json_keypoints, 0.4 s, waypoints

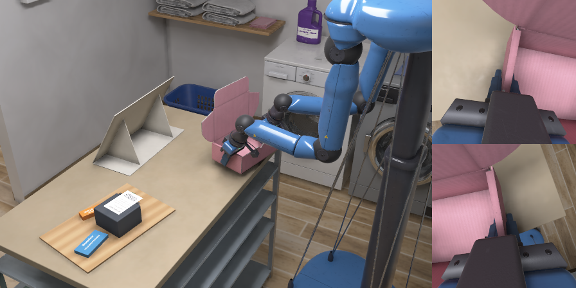R 472 -2 48, 41 -5 -91, -11 -99 0, 13. L 502 232 48, 42 -5 -91, -11 -99 1, 13. Base. Camera -468 1630 1169, 50 -69 -52, -81 -59 -1
{"right": {"points": [422.7, 3.6, 157.1, 474.2, 14.6, 48.0, 470.4, -18.2, 47.9]}, "left": {"points": [450.9, 237.9, 156.9, 499.8, 215.3, 48.4, 503.4, 248.2, 48.2]}, "base": [0.0, 0.0, 0.000]}

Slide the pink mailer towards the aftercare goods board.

{"right": {"points": [423.2, 3.7, 157.0, 474.3, 11.3, 47.9, 471.2, -15.0, 47.8]}, "left": {"points": [451.3, 238.0, 156.8, 500.5, 218.7, 48.3, 503.3, 244.8, 48.1]}, "base": [-8.6, 100.1, -0.060]}
